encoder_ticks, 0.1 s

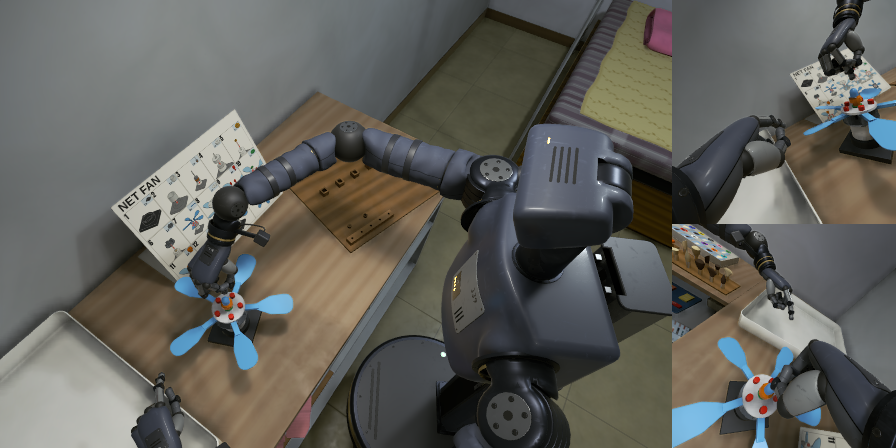R joints 82 26 -86 72 102 -52 -19, 623 -25 204, -9 10 -99, 49 87 4, 0, tips 30 50 86, 19 40 121, 6 43 79, -10 40 71, -23 38 62. L joints 48 41 -46 64 121 -46 -56, 669 213 151, 17 -55 -82, -67 55 -50, 0, tips 33 -78 95, 29 -109 122, 6 -40 64, -10 -37 59, -22 -38 55. Torso joints 722. Base. Camera 358 361 1088, 2 -57 -82, -99 -11 5
2982,2344,1071,2871,3207,1453,1832,0,30,50,86,19,40,121,6,43,79,-10,40,71,-23,38,62,2594,2515,1523,2774,3421,1520,1411,0,33,-78,95,29,-109,122,6,-40,64,-10,-37,59,-22,-38,55,722,0,0,2048

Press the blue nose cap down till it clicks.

2979,2349,1073,2878,3204,1463,1834,0,23,45,81,18,47,124,6,44,74,-10,40,66,-22,38,59,2595,2515,1523,2774,3421,1520,1412,0,33,-78,95,29,-109,122,5,-40,64,-10,-38,59,-22,-38,55,722,0,0,2048
